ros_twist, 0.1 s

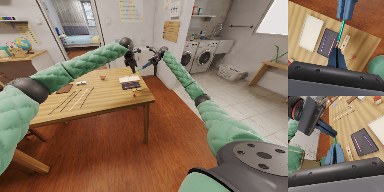R 831 -354 199, -8 90 -42, 90 -11 -41, 6. L 826 -262 178, 26 -25 -93, -97 -6 -25, 3. Camera 143 -41 487, 72 -33 -61, -41 -91 0

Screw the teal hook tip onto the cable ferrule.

right_twist: {linear: {x: 0.009, y: 0.000, z: -0.005}, angular: {x: -0.02, y: 2.17, z: -0.66}}
right_gripper: {position: 0.006}
left_twist: {linear: {x: 0.000, y: -0.001, z: 0.000}, angular: {x: 0.00, y: 0.00, z: 0.00}}
left_gripper: {position: 0.000}
